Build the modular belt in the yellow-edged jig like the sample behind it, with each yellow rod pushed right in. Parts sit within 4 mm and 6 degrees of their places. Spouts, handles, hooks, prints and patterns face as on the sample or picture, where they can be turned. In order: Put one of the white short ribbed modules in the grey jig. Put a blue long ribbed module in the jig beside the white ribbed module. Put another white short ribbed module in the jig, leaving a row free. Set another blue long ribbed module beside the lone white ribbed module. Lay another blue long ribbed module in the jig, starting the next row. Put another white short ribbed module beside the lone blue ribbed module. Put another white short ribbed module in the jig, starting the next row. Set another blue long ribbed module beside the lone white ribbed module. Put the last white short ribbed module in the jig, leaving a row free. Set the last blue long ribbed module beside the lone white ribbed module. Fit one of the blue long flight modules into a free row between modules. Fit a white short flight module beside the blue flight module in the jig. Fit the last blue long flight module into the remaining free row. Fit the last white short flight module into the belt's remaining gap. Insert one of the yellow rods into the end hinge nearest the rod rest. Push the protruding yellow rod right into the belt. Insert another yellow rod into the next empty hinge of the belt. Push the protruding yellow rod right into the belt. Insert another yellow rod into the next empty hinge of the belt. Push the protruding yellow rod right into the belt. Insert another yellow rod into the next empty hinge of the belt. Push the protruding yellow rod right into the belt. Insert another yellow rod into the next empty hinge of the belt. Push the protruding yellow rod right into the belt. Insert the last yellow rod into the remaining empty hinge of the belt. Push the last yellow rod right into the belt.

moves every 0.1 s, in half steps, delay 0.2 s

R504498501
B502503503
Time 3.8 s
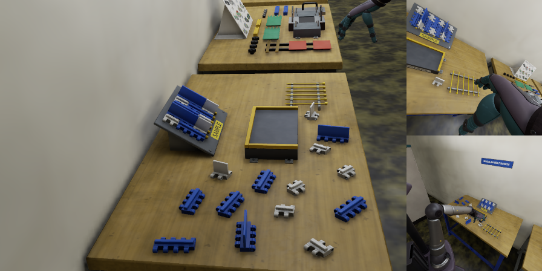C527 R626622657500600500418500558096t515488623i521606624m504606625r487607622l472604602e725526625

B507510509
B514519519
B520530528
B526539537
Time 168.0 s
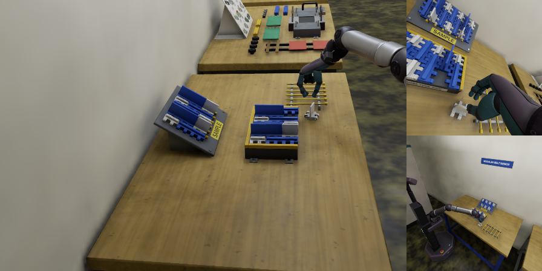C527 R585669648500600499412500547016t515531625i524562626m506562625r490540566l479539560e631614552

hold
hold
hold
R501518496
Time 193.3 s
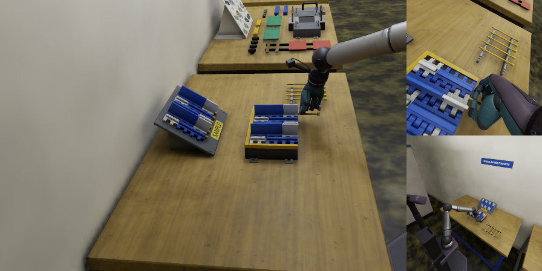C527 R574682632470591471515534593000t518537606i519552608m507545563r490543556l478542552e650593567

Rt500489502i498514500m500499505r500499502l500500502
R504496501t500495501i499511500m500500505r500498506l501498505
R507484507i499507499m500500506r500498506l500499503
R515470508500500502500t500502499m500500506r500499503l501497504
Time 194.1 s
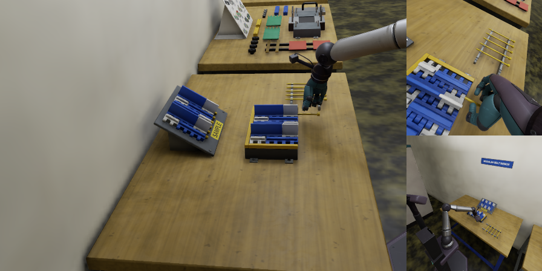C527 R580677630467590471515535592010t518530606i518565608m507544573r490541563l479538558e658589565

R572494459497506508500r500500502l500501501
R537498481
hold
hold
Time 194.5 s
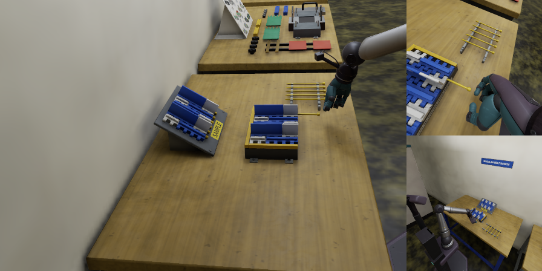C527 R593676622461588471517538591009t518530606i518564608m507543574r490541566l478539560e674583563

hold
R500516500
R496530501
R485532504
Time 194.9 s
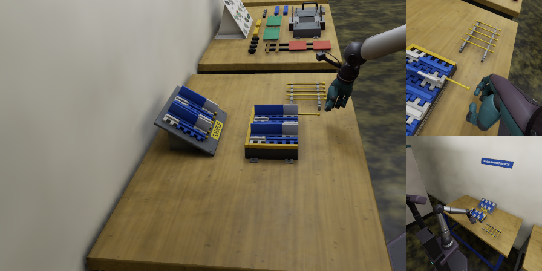C527 R593676622461588471517538591009t518530606i518564608m507543574r490541566l478539560e674583563

R475520507
R457508509
R444502511
R434498514
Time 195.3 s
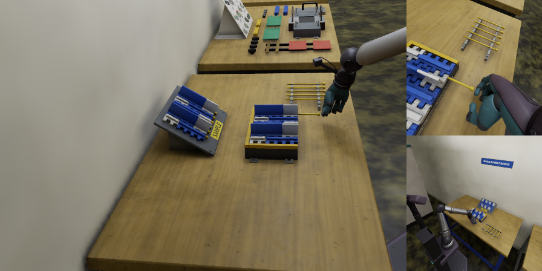C527 R589681622462588471517538591009t518530606i518564608m507543574r490541566l478539560e668585562

R430498513
R438498512
R448498509
R463498507
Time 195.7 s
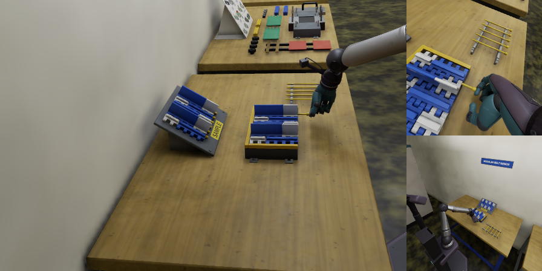C527 R577681624462588471518538591009t518530606i518564608m507543574r490541566l478539560e658590563

R475498505
hold
hold
R498500502
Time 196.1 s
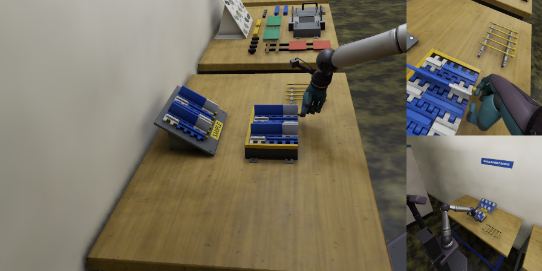C527 R572681625462588471518538591009t518530606i518564608m507543574r490541566l479539560e654592564

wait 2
R512494500t500501500
R526490501502500500500t500503499i500497499l500500499
R537488529506500497500t500508497i501492497m500500497r500500497l500500497
R538492563513500492500t501512495i502488494l501500497
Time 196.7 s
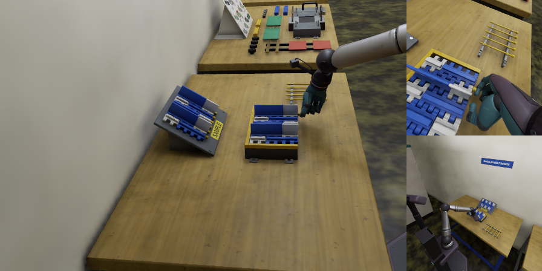C527 R573681625461588471518538591009t518530606i518564608m507543574r490541566l478539560e656591563

R536494595520498488500i502491496m500500497r500500497
R536498610524498485500t500495503i499505503m500500502r500500502l500500502
R537498618526498485500r500500502l500500502
R539498620528500485500
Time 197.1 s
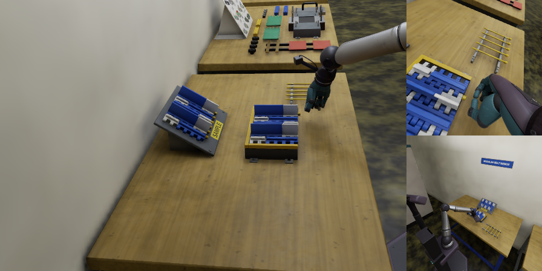C527 R579680636466592479519529594000t518541602i520554603m507543571r490540563l479539557e653592566

R539500620528500485500m500500502r500500501l500500501
R537502616526500485500
R536506612526500485500
R533510603524500487500
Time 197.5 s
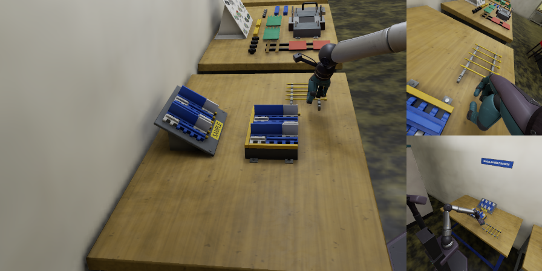C527 R585680658475597494520511597006t518532607i518562608m507543574r490540565l478539559e646596569

R526512580519500490500
R519512555513498494500
R511508528
hold
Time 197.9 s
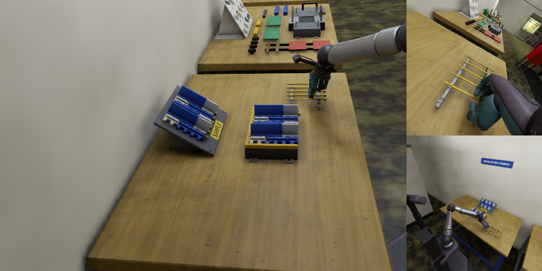C527 R591682675482598507520497598006t518532607i518562608m507543575r490540566l478539559e639601573

hold
R502500502
hold
hold
R500508500500502500500
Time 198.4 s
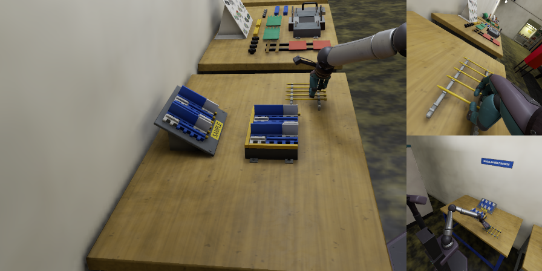C527 R592683678483598509519495598006t518532607i518562608m507543575r490540566l478539560e639601574

R500518502
R500524502
R502524502
R502518500
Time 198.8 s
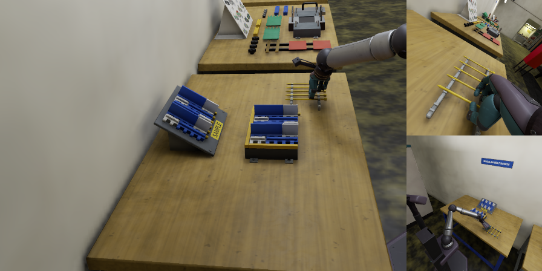C527 R591685678483598509520495598006t518532607i518562608m507543575r490540566l478539560e637603574

R502512500
R502506500
hold
hold
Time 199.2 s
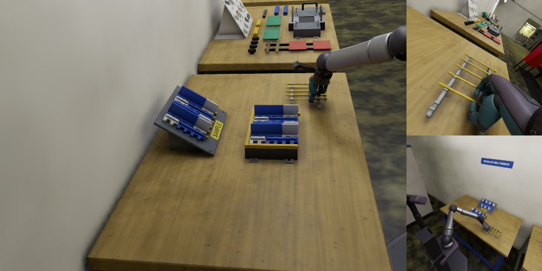C527 R591688678483598509520495598006t518532607i518562608m507543575r490540566l478539560e636604574

hold
hold
Rt500504500i501496500
Rt500505500i501495500
Ri501495500
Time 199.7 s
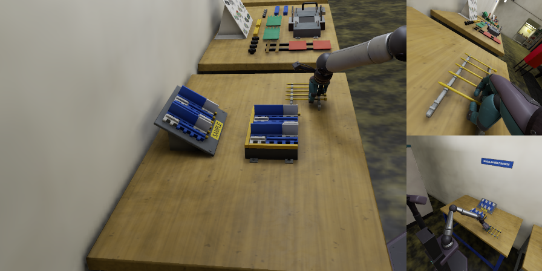C527 R591688678483598509520495598005t518532607i518562608m507543575r490540566l478539560e636604574

Rt500498500i500495500
Ri500495500
Ri500495500
Rt500501499i500499499m500500499
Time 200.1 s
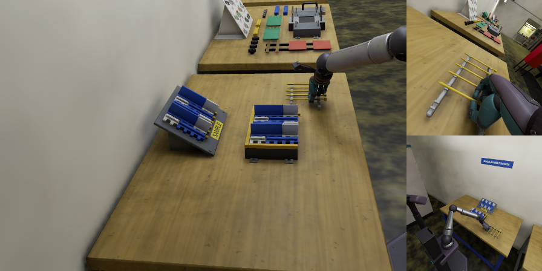C527 R591688678483598509520495598001t518533607i519555608m507543575r490540566l478539560e636604574

Rt500504498i500498498m500500497r500500498l501500498
Rt500505500i500498500m499500500r500500501l501500500
Rt500500501i500500501r500500501
Rt500502499i500499499m500501500r499500500l501500500
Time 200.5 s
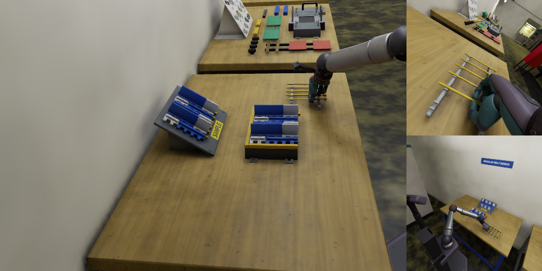C527 R591688678483598509520495598000t518535606i519552607m507543573r490540565l479539558e636604574

Rm500500497r500500497l500500498
Rt500504498i500497498
Rt500503499m500500497r500500497l500500497
Ri500497500m500500497r500500497
R502492502m500500497l500501498
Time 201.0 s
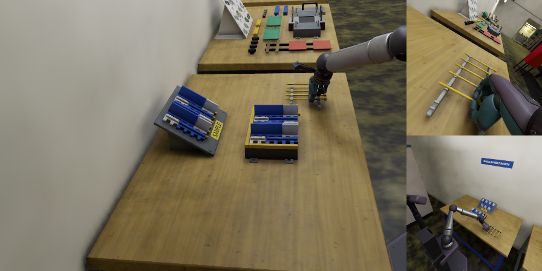C527 R591688678483598509520495598000t518535606i519552607m506543571r490540563l479539557e636604574

R502484500m500500497r500501498l500501498
R509476489498500500500e514490488
R519470474494500501500e527478481
R533474448490500503500e546462472
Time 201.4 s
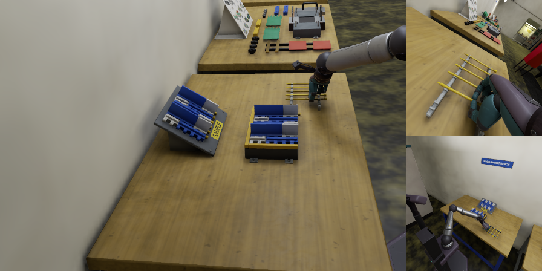C527 R591686678483598509520495598000t517536606i519551608m506543568r490541561l478540555e637603574

R544478427485500506500e565450468
R549486405481500506500
R548490391477500507500
R539494382475500507500
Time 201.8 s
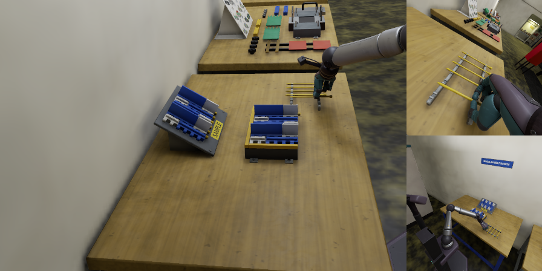C527 R597682668481598503520501598000t517536606i519551608m506544567r490541560l478540554e647595568

R530498377475500507500
R518500373475500507500i501497498r500501499
R506500372475500507500
R496502376477500507500
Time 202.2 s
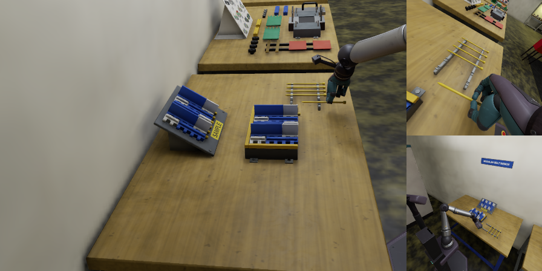C527 R603681649477597490520514597000t517536606i519551608m506544567r490541560l478540554e660589563

R489502386477498505500
R486504407481498504500
R486504434487500504500
R491504463492500503500
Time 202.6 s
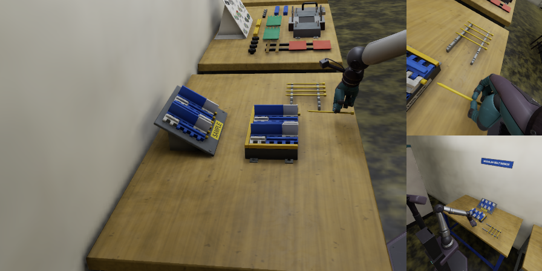C527 R602681624473593476519530594000t517536606i520551608m506543567r490542559l478540554e673585558

hold
hold
R502498502
hold
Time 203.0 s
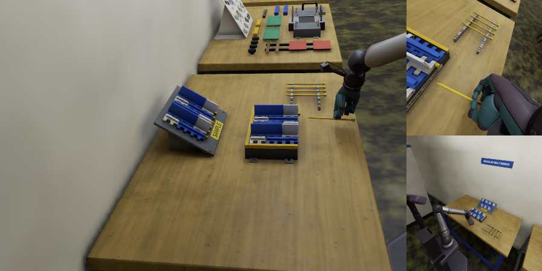C527 R600682617472592471518535592000t517536606i520551608m506543567r490542559l478540554e675585558

hold
R489498505499502496500
R475498507497502490500
R467500508497502490500
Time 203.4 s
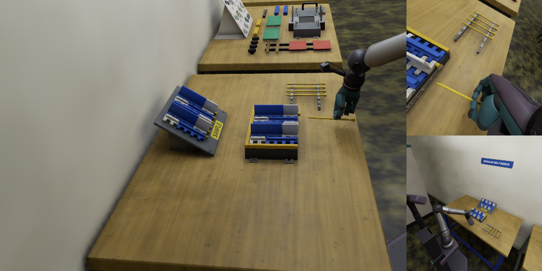C527 R600682617472592471519535592000t517536606i520551608m506543567r490542559l478540554e674585558

R469502506499502492500
R475500507
R477498505500500500500
R477498507
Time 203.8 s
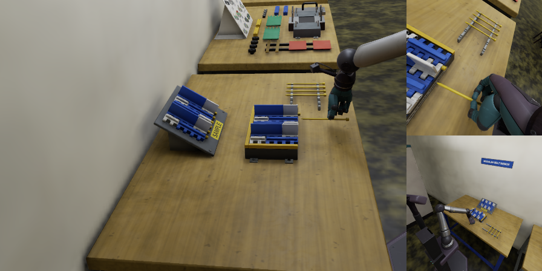C527 R594682618477593471522534591000t517536606i520551608m506543567r490542559l478540554e666588557

R475498507
R481500506
hold
hold
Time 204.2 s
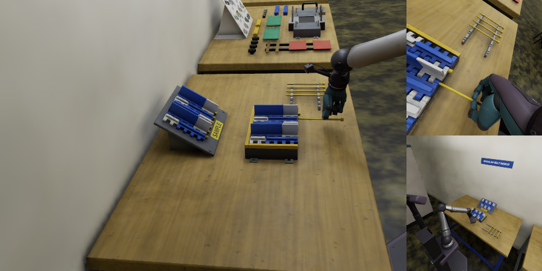C527 R590682619477593470521535591000t517536606i520551608m506543567r490542559l478540554e663590558

hold
R496498503
R485498504t502506498i501494495
R469498508t502510496i502490493
R452498512t502513494i502488491m500501498r500500498l500501498
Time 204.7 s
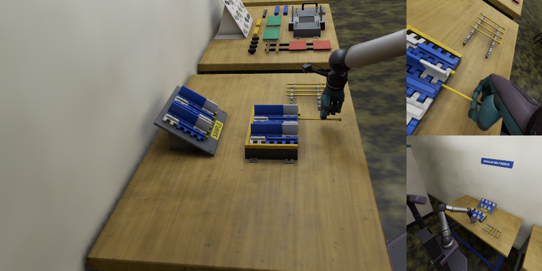C527 R589682619477593470521535591000t517536606i520551608m506543567r490542559l478540554e662590558

R435500516
R427500517t503512494i503487490m500500497r500501497
R436500514m500501498l500501499
R452498512m500501498
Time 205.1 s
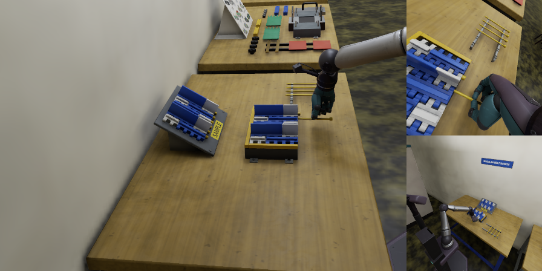C527 R578682621477593471521534591000t517537606i519552608m506544565r490542557l478541552e653594560

R473498507
hold
hold
hold
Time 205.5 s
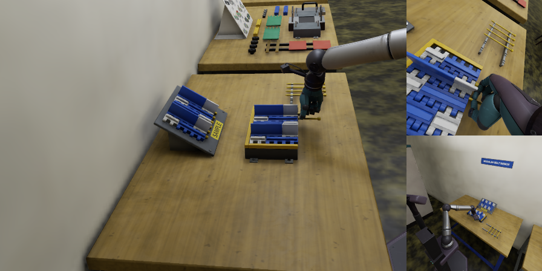C527 R572682622477593470521535591000t517537606i519552608m506545563r490543556l478542552e648597562

hold
R500498500t502509496i502490493l500500499
R500498498t501503499i501496498l500500499
Rt500499500i500501500l500500501
R500498498t500496500i499503500l500500501
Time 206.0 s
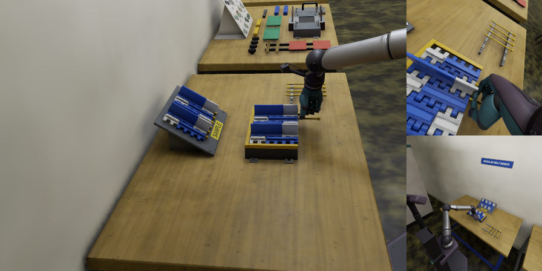C527 R572682622476593470522535591000t517537606i519552608m506545563r490543556l478542551e648597561

Rt500494502i499505500
R502496500t500489501i498514499m500500502r500500503l500500501
R505482507t500495500i498515499m500497505r500499504l501498503
R515470508500500502500i498513499m500498509r500498507
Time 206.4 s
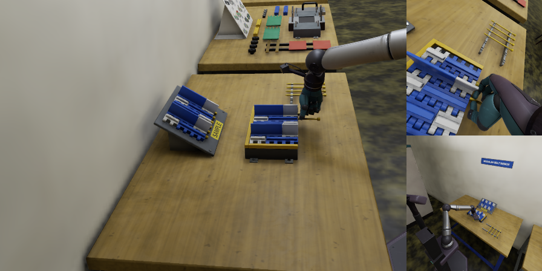C527 R572682622476593471522535591003t517533607i519555608m506545563r490543556l477542552e648597561

R546468490501502508500t500502499i499508499l501498505e554470485
R580476462500502518500t500501500i500501500m500501506r499500503e599452468
R602484441501502524500i500496501r500500502l501499504
R602488441501504524500i500494501r500500502
